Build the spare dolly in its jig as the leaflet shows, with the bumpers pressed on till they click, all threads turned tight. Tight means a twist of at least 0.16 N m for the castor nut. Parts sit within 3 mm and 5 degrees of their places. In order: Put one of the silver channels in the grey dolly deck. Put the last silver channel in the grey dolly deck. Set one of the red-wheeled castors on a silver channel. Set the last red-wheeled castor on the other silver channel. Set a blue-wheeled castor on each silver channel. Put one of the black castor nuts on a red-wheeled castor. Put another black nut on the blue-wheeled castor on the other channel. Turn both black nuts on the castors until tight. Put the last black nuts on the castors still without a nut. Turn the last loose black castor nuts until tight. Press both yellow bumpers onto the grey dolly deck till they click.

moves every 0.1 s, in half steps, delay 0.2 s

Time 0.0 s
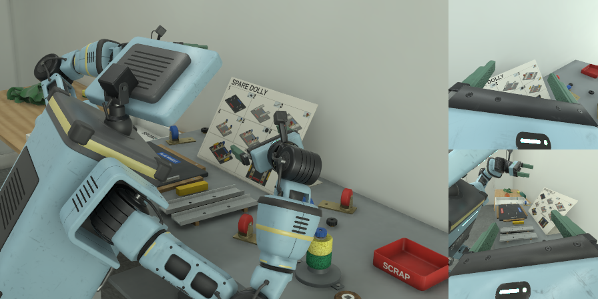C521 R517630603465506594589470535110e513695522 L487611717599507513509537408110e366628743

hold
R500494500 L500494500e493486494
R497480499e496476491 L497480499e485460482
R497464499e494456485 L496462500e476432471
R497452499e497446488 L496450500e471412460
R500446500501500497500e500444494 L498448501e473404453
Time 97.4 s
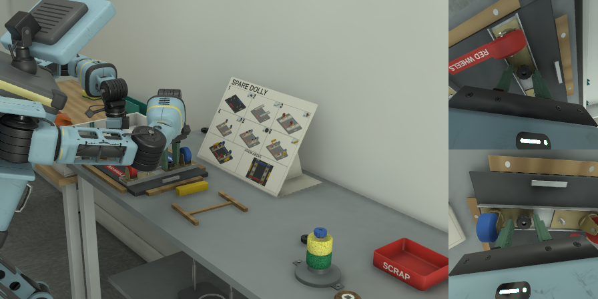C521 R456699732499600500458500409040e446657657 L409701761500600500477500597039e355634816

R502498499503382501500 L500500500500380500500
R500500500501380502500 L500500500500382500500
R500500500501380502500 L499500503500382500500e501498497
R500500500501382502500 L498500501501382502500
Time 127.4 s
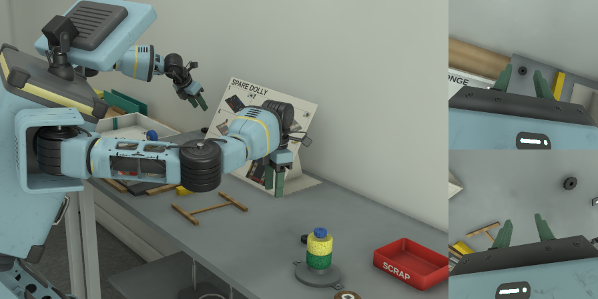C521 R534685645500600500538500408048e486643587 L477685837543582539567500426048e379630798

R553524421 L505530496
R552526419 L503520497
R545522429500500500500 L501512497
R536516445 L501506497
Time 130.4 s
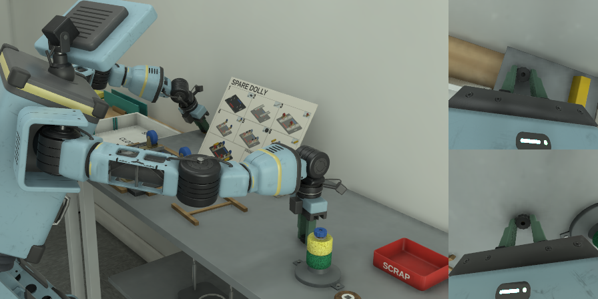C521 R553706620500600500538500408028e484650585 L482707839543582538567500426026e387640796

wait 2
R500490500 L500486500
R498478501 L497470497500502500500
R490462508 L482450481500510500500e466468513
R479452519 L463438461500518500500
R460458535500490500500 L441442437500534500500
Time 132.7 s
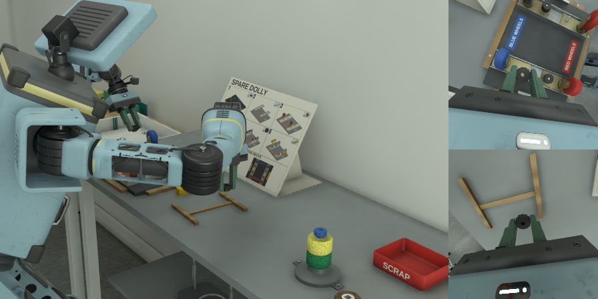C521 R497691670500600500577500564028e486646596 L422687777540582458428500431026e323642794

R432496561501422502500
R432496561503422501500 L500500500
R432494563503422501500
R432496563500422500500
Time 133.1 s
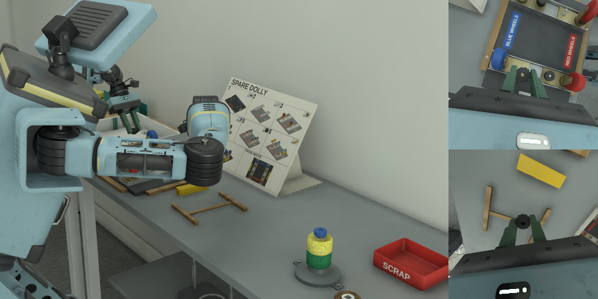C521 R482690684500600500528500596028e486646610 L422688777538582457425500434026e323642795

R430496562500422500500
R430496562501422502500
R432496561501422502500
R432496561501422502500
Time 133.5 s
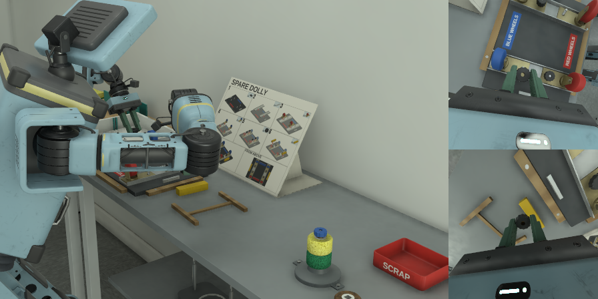C521 R467689697500600500469500595028e483645625 L422688777538582457425500433026e323642795

R432496561503420501500
R437496559503420501500
R443496552500422500500
R452496542500424500500
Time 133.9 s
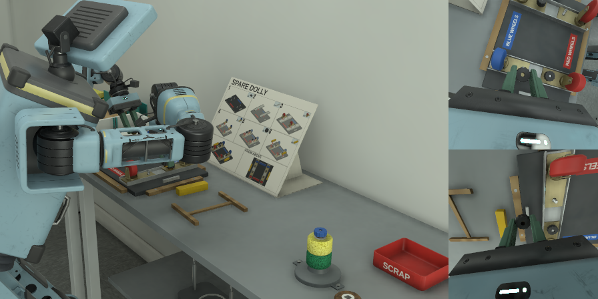C521 R452689711500600500420500561028e477644641 L422688777538582457425500433026e323642795

R462498534503428501500
R472500526503440501500
R481500516500456500500
R488498509500474500500
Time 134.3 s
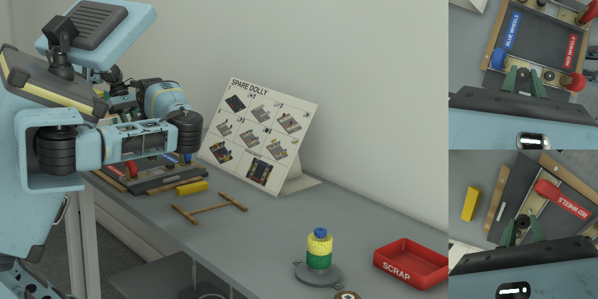C521 R442688720500600500400500510028e471642650 L422688777538582457425500433026e323642795

R495498504500486500500
R499500503500494500500
hold
hold
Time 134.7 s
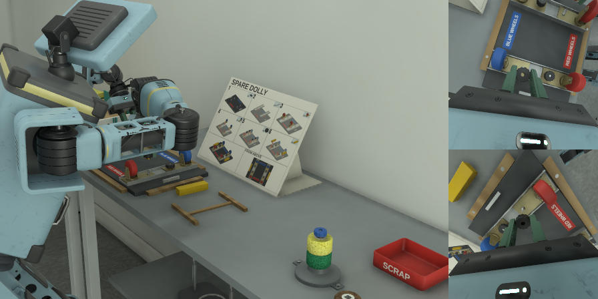C521 R440688722500600500400500491028e470642651 L422688777539582457425500433026e323642795

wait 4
R500504496 L504506494
R501510491 L508512488
R500516489 L513518484
R497518488 L514520482
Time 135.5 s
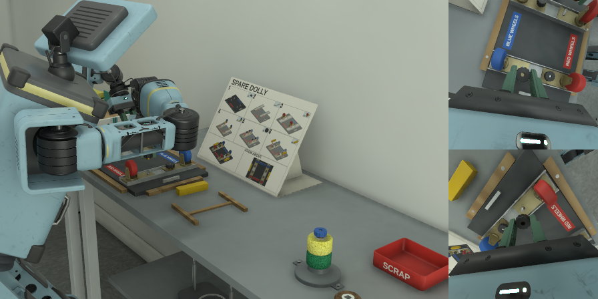C521 R440689721500600500400500491028e470643651 L423689776538582457425500433026e324642795

R498520490 L509524486
R500522494 L505526491501500502500
R500520500 L503522497
R500516506 L500516500
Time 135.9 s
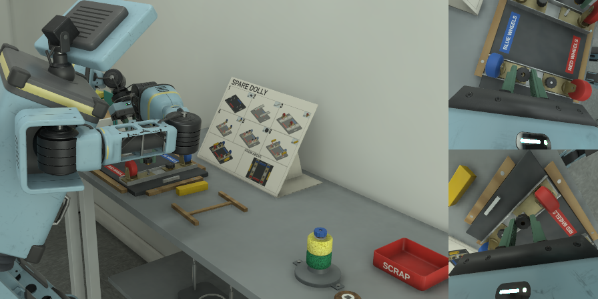C521 R440693719500600500400500491028e471645649 L425693773538582457425500434026e327641796

R501516508 L500514500
R501516508 L499516498
R500514504 L499514498
R498512501 L500512500
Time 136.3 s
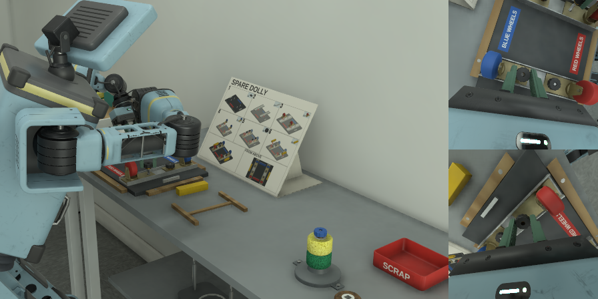C521 R440697720500600500400500491028e471647650 L425697772538582457425500434026e327641796

R499512498 L500512500
R501512497 L500512500
L500508500
hold
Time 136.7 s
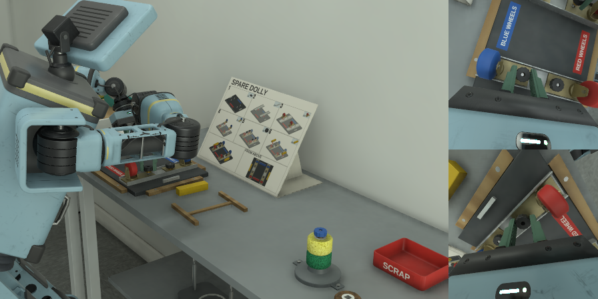C521 R440700720500600500400500491028e471648650 L425700772538582457425500434026e328641797

R499502498500500500500
hold
L500506500500500500513
L500504500
L500500500
L500496500509500507500
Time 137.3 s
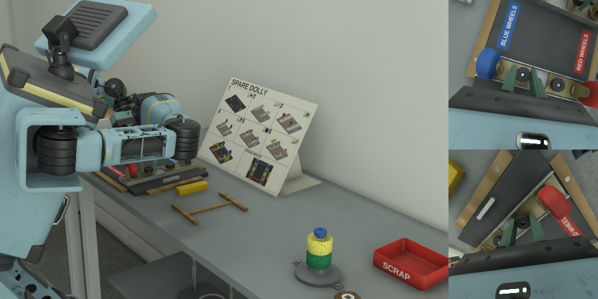C521 R440700720500600500400500491028e471648650 L425700772538582457425500434035e328641797

L498498501519500516500
L498502501529500525500
L497504503537500533500
L497502503541500538500
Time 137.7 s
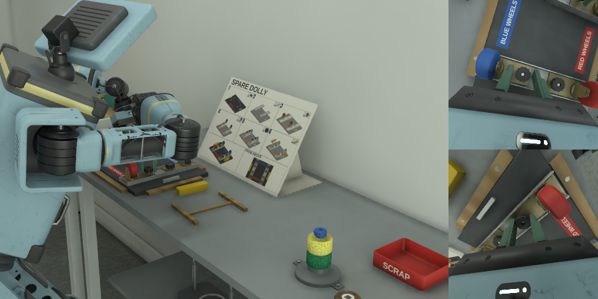C521 R440700720500600500400500491028e471648650 L425700772531589465425500434039e333640798

L497502503540500536500e586468516
L498500505532500528500
L497498503521496520500
L498502501508474510500
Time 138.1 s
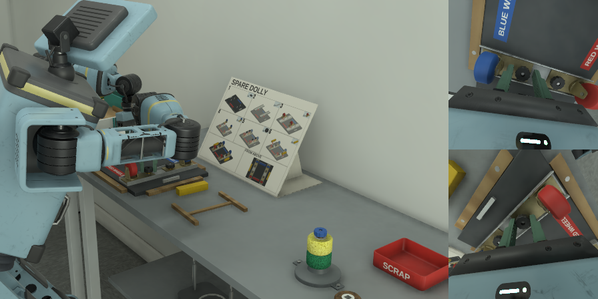C521 R440700720500600500400500491028e470648650 L425701773506600493425500434039e349634801

L500500500503446503500
L500500500501416502500
Re501502502 L499500498500396500500e500496500
L500500500500386500500
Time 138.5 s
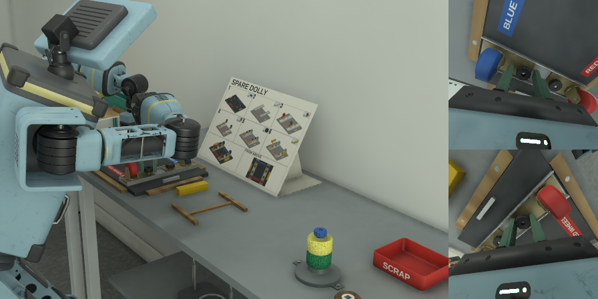C521 R440700720500600500400500491028e470648650 L424701774500600500447500415039e353634801

L500498500500384500500
L500500500500384500500
L499500498500384500500e501498502
L500500500498384501500
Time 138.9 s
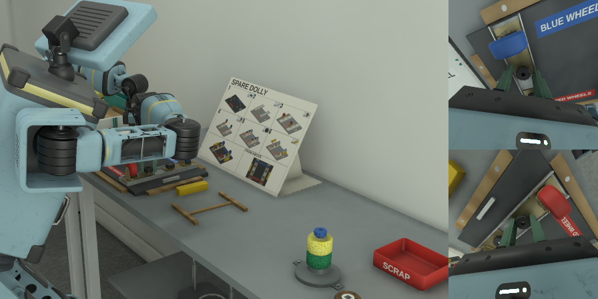C521 R440700720500600500400500491028e471648650 L424701774500600500529500404039e352634801

L500500500498386501500
L500500500501384502500e503498501
L499500498501384502500
L500500500501384502500
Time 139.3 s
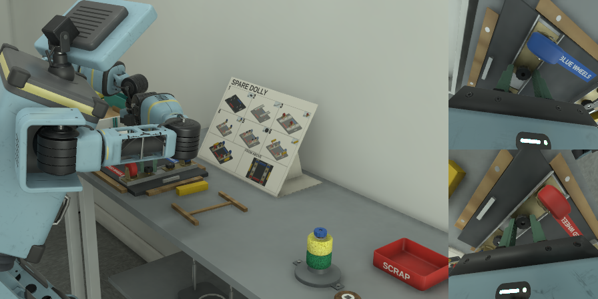C521 R440700720500600500400500491028e471648650 L424701774500600500592499460039e352633801

L498500501500388500500e500498500
L500500500500406500500
L500500500500430500460
L499500498500462500500
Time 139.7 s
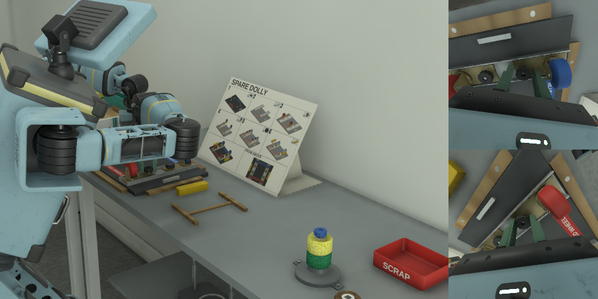C521 R440700720500600500400500491028e470648650 L424700774500600500591499542039e352633801

L500500500500488500500
hold
hold
L500502500
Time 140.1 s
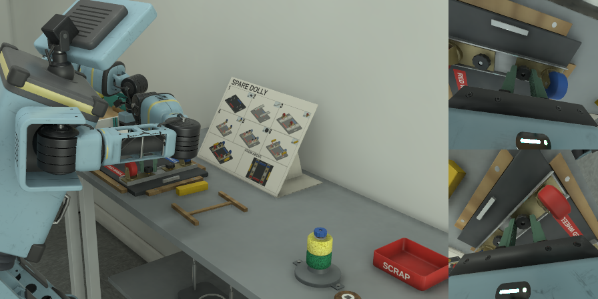C521 R440700720500600500400500491028e470648650 L424701774500600500578500562026e352633801

L500506500
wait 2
R499504498500526500500 L500506500500526500500
R499504498499556498500 L500506500500556500500
R499504498499582498500 L500506500500584500500e503498501
R499504498497602499500 L500506500500604500500
